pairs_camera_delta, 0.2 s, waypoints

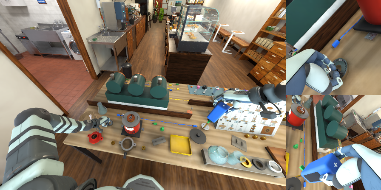R 368 60 451, 1 70 71, -58 -58 58, 35, tips 13 16 104, 20 64 105, 6 64 105, -8 32 49. L -292 243 812, 19 66 73, -30 75 -59, 0, tips 15 -31 90, 15 -47 91, 5 -36 58, -8 -34 52. Base. Head 10 45. Camera 1563, 0 -71 -71

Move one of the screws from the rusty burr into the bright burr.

R: position x=+0 y=-1 z=-1 grip=-14 thumb thumb_x=+4 thumb_y=+40 thumb_z=-17 index index_x=-2 index_y=-22 index_z=-6 middle middle_x=-1 middle_y=-20 middle_z=-8 ring ring_x=+0 ring_y=+0 ring_z=+0 | L: position x=-1 y=+2 z=+2 thumb thumb_x=+0 thumb_y=-2 thumb_z=-1 index index_x=+0 index_y=+0 index_z=-1 middle middle_x=+0 middle_y=+0 middle_z=+1 ring ring_x=+0 ring_y=+0 ring_z=+0 | base forward=+0 left=-1 turn_left=+0.0 | head pan=+0.4 tilt=-0.1
